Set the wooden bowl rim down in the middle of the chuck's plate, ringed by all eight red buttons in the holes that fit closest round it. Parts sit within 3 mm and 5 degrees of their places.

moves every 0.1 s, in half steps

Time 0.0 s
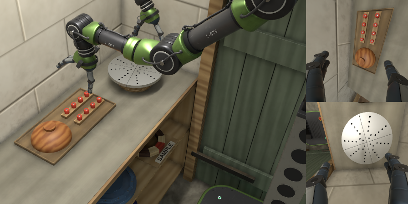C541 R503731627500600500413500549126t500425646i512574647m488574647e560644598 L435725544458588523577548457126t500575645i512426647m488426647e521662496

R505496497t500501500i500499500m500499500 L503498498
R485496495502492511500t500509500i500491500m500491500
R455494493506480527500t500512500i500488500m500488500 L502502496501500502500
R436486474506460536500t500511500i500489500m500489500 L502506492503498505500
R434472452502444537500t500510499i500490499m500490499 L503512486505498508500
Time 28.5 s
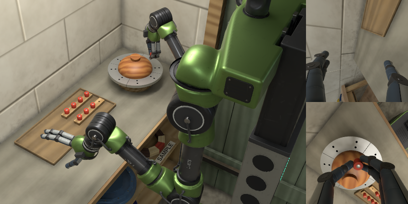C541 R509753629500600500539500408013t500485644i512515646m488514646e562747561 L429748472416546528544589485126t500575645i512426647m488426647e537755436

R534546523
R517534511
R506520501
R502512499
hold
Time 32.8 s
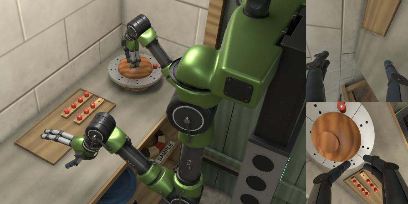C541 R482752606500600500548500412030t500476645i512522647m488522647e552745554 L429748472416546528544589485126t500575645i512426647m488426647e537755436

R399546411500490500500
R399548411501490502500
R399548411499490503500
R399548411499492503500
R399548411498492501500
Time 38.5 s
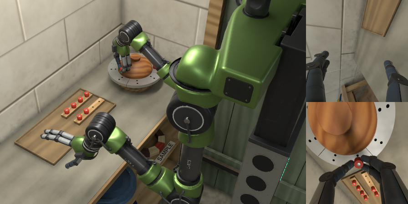C541 R474760610500600500559500419014t500486646i512517647m488516646e550744556 L429748472416546528544589485126t500575645i512426647m488426647e537755436

R501524502
R501532502
R501530502
R502524499
R502518499
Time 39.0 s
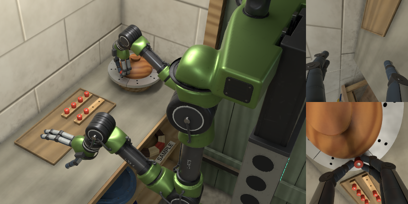C541 R474766610500600500559500419014t500486646i512517647m488516646e551745555 L429748472416546528544589485126t500575645i512426647m488426647e537755436

R502516499
R502514499
R502514499
R502510499
Rt500504498i500495498m500497499
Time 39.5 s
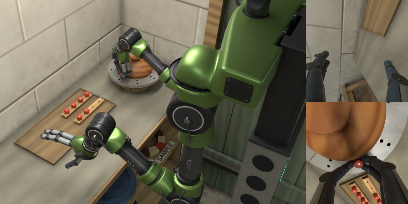C541 R473769610500600500559500419014t500486646i512517646m488516646e552745554 L429748471416546528544589485126t500575645i512426647m488426647e537755436

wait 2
Rt500503500i500498500m500498500
Rt500501500i500500501m500500501
Rt500499500i500502500m500502500
Rt500497500i500503500m500503500
Rt500496500i500504500m500504500
Rt500492500i500506500m500506500
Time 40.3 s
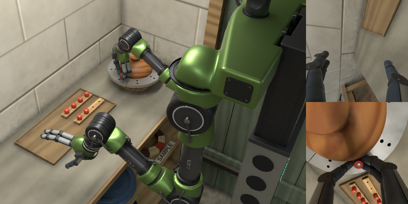C541 R474769610500600500559500419020t500483646i512520647m488519647e552745554 L429748472416546528544589485126t500575645i512426647m488426647e537755436

Ri500506500m500503500
Ri500504500
Ri500499500
Ri500498500
R502490499
R502472499
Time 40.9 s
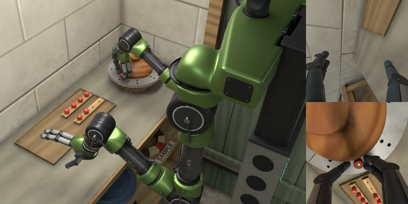C541 R474769610500600500559500419030t500476646i512523647m488522647e552745554 L429748472416546528544589485126t500575645i512426647m488426647e537755436

R495448496t500501500
R487426492500502500500
R465434475500506500500
R436468456500512500500
R408506438500514500500
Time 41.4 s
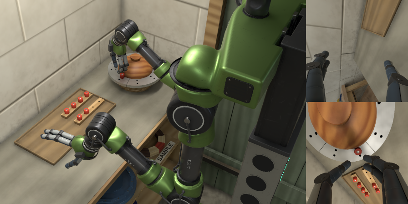C541 R468758607500600500556500417029t500477646i512523647m488522647e546742556 L429748472416546528544589485126t500575645i512426647m488426647e537755436

R393526431500516500500
R391534428500518500500
R392534429500518500500
R394534428501518502500
R392534429501516502500
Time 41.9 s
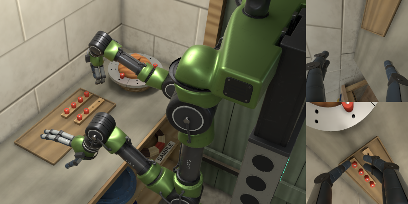C541 R445765593501600500545499411029t500477646i512523647m488522647e532734551 L429748471416546528544589485126t500575645i512426647m488426647e537755436

R403538434501516502500
R419546445501512502500
R444546462501508502500
R471540478
R490528492
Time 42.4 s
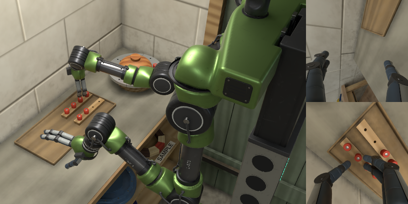C541 R429774582501600500538500407029t500477646i512523647m488522647e520724547 L429748471416546528544589485126t500575645i512426647m488426647e537755436

hold
R503508501
hold
hold
hold
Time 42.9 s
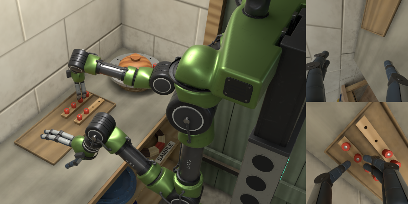C541 R429777582500600500538500407029t500477646i512523647m488522647e520724547 L429748471416546528544589485126t500575645i512426647m488426647e537755436

hold
R502506499
R502516499
R502526499
R503530501
R503526501
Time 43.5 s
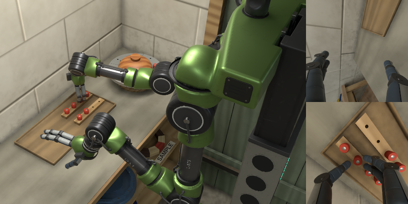C541 R428781582500600500538500407029t500477646i512523647m488522647e520724547 L429748471416546528544589485126t500575645i512426647m488426647e537755436

R503518501
hold
hold
R502500499
Rt500505500i500492500m500495500
Ri500489500
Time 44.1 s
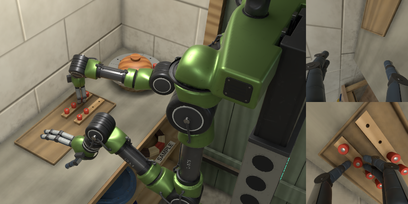C541 R428783582500600500538500407027t500478646i512522647m488521647e520724547 L429748471416546528544589485126t500575645i512426647m488426647e537755436

Rt500506500i500495500m500495500
R503498501t500506500i500495500m500494500
Rt500501500i500499500m500495500
Rt500502499i500496499m500499499
Rt500505497i500493497m500498498
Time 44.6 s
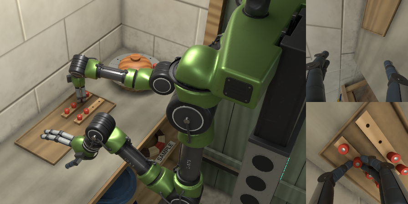C541 R428783582500600500538500407016t500482646i512516647m488515647e520724547 L429748471416546528544589485126t500575645i512426647m488426647e537755436

Rt500505498i500495498m500499499
R502490499t500505498i500494498m500498499
R502474499
R506452506500502500500t500504499
R514432515500506500500
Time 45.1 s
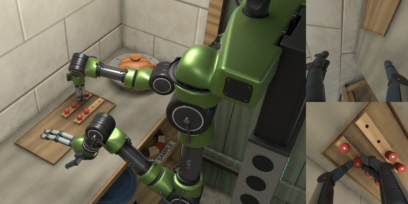C541 R429780582500600500538500407015t500483645i512515647m488515646e520724547 L429748471416546528544589485126t500575645i512426647m488426647e537755436

R533424536500512500500
R555426562500522500500
R573434586500530500500t500505498
R583438599499534498500t500506498i500493498m500497500
R585444602499536498500
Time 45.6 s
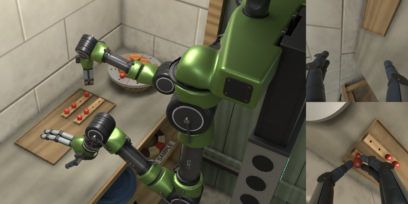C541 R439765595500600500523501403014t500484645i512515647m488515646e524728552 L429748471416546528544589485126t500575645i512426647m488426647e537755436

R588450603499538498500m500497499
R587458605500538500500t500506498
R590466606500538500500
R584478600500536500500
R575492587502532499500t500504499i500494498m500499500
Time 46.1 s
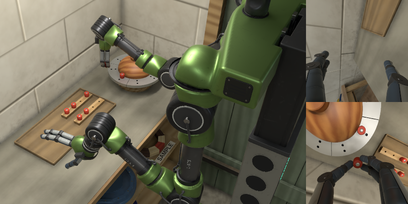C541 R458757617499600500495500400014t500484645i512515647m488514646e530729562 L429748471416546528544589485126t500575645i512426647m488426647e537755436

R556504564501524497500
R535514539
R516518518500506500500
R508514505
R503510501
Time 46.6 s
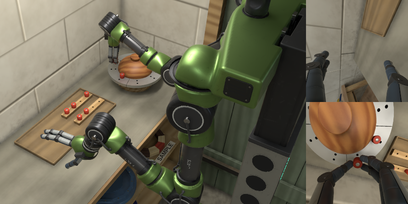C541 R465760626500600500484500401015t500483645i512515647m488515646e533730566 L429748472416546528544589485126t500575645i512426647m488426647e537755436

hold
hold
R502500499
hold
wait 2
R502510499
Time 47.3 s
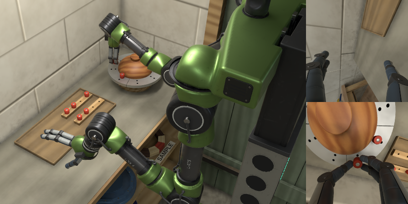C541 R465760626500600500484500401015t500483645i512515647m488515646e533730566 L429748472416546528544589485126t500575645i512426647m488426647e537755436

R501520497
R502528496
R501528497
R502524499
R502520499
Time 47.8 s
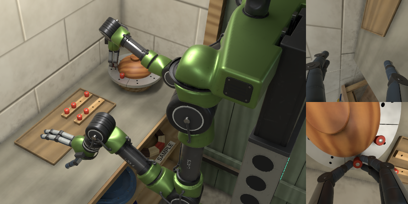C541 R465765626500600500484500401015t500483645i512515647m488515646e534731565 L429748472416546528544589485126t500575645i512426647m488426647e537755436

R502516499
R502516499
R502512499
R502510499
hold
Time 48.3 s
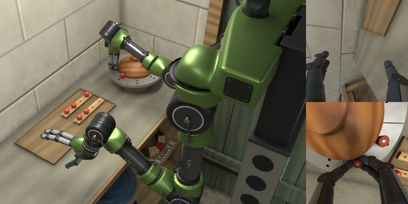C541 R465769626500600500484500401015t500483645i512515647m488515646e535732565 L429748472416546528544589485126t500575645i512426647m488426647e537755436

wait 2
Rt500502500i500497499m500499500
Rt500501500i500500501m500501500
Rt500499500i500502500m500502500
Rt500497500i500503500m500503500
Rt500496500i500504500m500504500
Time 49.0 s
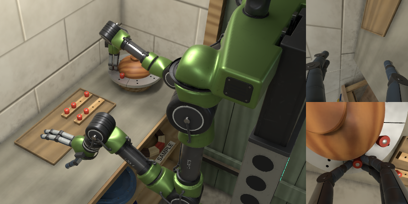C541 R465769626500600500484500401019t500481646i512517647m488517646e535732565 L429748472416546528544589485126t500575645i512426647m488426647e537755436

Rt500494500i500507500m500506500
Rt500496500i500505500
hold
hold
hold
R503488501
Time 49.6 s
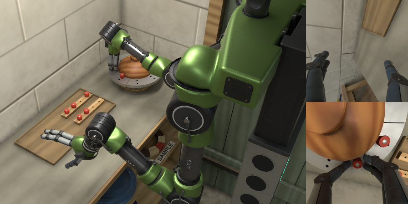C541 R465769626500600500484500401029t500476646i512523647m488522646e535732565 L429748472416546528544589485126t500575645i512426647m488426647e537755436

R503470501
R496448493
R485430481
R466442458500498500500
R442478433
